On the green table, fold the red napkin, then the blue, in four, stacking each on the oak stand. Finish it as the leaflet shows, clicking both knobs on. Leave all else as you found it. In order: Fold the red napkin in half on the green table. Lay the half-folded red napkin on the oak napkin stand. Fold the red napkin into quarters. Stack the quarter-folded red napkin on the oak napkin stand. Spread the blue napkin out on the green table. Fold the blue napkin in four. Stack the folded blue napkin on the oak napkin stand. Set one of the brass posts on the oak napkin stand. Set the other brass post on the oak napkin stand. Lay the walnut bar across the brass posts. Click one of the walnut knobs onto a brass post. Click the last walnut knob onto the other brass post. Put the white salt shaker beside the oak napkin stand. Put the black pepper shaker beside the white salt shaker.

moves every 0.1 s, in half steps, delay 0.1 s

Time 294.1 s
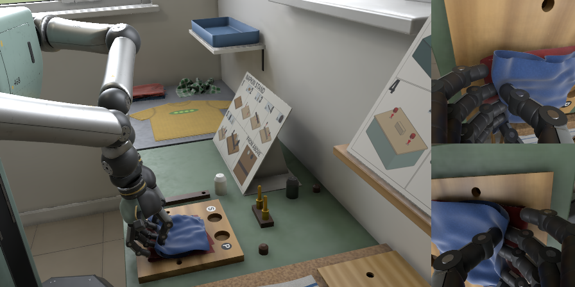C526 R455651433520598504405521476000t500490645i523528645m500508648r477499646e401544379 L450652455526594480594479526001t500505644i523475646m500487647r477499647e428552536

Rt500505497m500496497r500503499 Lt500497497m500504498r500500498
R500496500t500493500i500499501m500508499r500516501 L497496504t500511500i500499500m500495499r500486500
Rt500483501m500517499r500518501 Lt500521501i500499501m500488500r500479500
Rt500482501i500499501m500518500r500522501 Lt500522501m500487500r500482500
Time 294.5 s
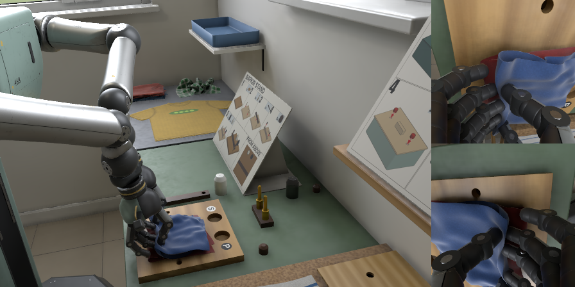C526 R455651433520598503405521477005t500488644i523527646m500511647r477507646e401544379 L450651455526594480594479526006t500509644i523475646m500485646r477492646e429552537

R499496506m500512500r500516501 Lr500485500
R499494504i500499500r500510500 L498496502t500508500m500496500r500492500
R498484502 L496484503
R496472503 L496470503
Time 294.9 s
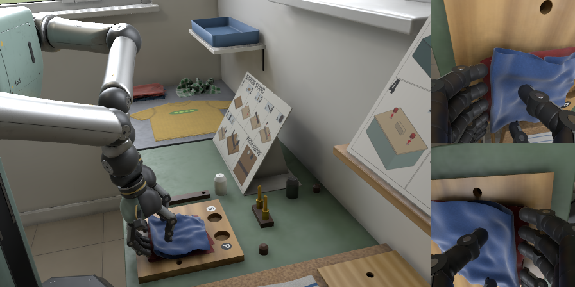C526 R455651433520598504405521477035t500473645i523527646m500526647r477525647e401544379 L450651455526594480594479526035t500527645i523474647m500474646r477475647e429552537

R496452503 L498452500
R498436502 L498440502
R498434502 L498436502
R498444502 L496442503
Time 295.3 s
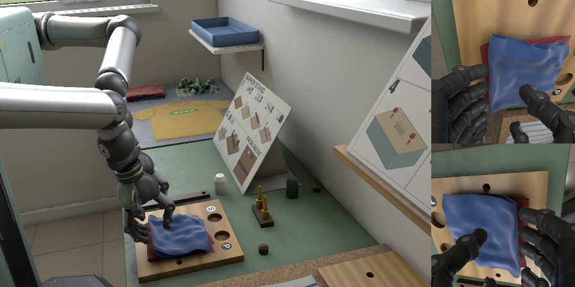C526 R455640433521598504405521477036t500472645i523526646m500526647r477526646e398541378 L450640455526594480594479526036t500528645i523474647m500474646r477474647e429547538

R498464502 L498464502
hold
hold
R500498502 L498498500
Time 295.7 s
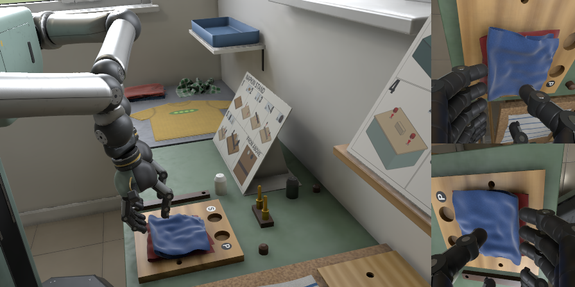C526 R455634433521598504405521477036t500472645i523526646m500526647r477526646e397538377 L450634455526594480594480526036t500528645i523474647m500474646r477474647e430542539

hold
hold
R497498504 L497498504
R497498506 L497498506
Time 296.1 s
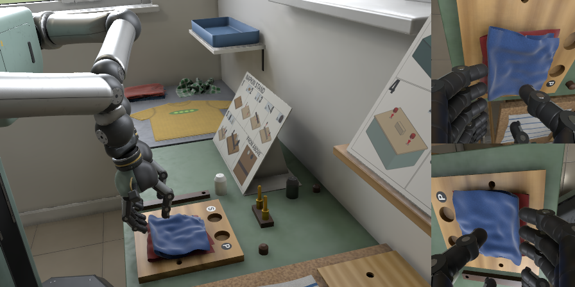C526 R455634433521598504405521477036t500472645i523526646m500526647r477526646e397538377 L450634455526594480594480526036t500528645i523474647m500474646r477474647e429542539

hold
hold
hold
B502499501
B509494503
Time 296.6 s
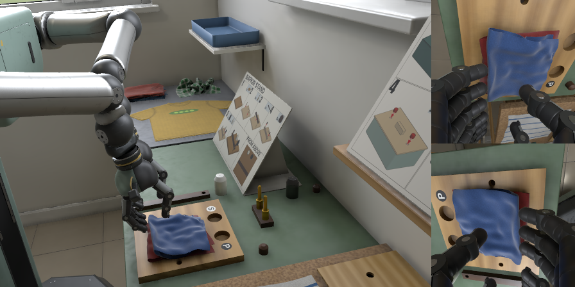C526 R455634434521598504405521477036t500472645i523526646m500526647r477526646e397538377 L450634456526594480594480526036t500528645i523474647m500474646r477474647e430542540

R500498502 B520486506
B531477510
B540471513
B546468515
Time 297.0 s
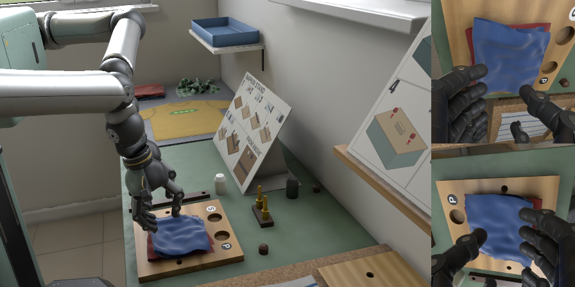C526 R463633431521598504406521475036t500472645i523526646m500526647r477526646e408538373 L458634453527594480594479528036t500528645i523474647m500474646r477474647e437543536

B549466516
B548467516
B544469514
B537474512
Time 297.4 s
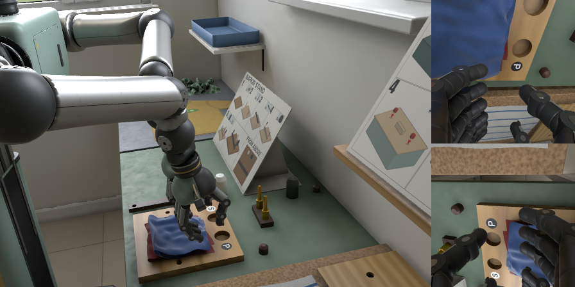C526 R489634423520598505407521470036t500472645i523526646m500526647r477526646e435538364 L483635445527595482592480532036t500528645i523474647m500474646r477474647e457542527

B527481509
B516489505
hold
hold
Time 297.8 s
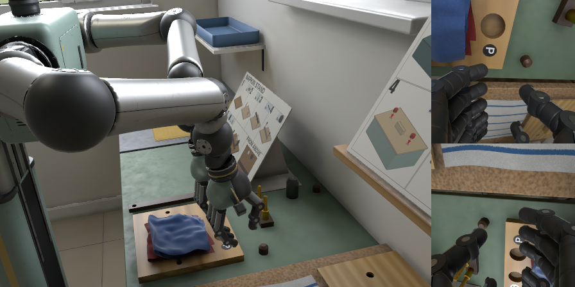C526 R505634419520598506408520468036t500472645i523526646m500526647r477526646e452538358 L498635440527595483592480535036t500528645i523474647m500474646r477474647e469542523

hold
hold
hold
hold
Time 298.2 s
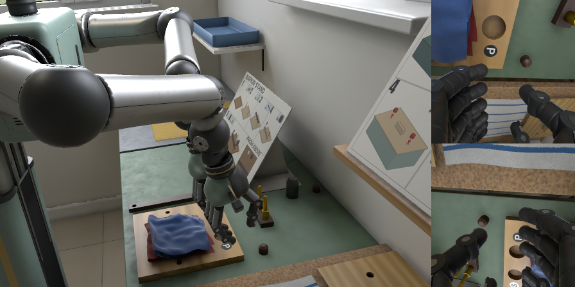C526 R503633420520598505408521468036t500472645i523526646m500526647r477526646e452538358 L496634441528594483591479535036t500528645i523474647m500474646r477474647e469542523

hold
hold
hold
hold
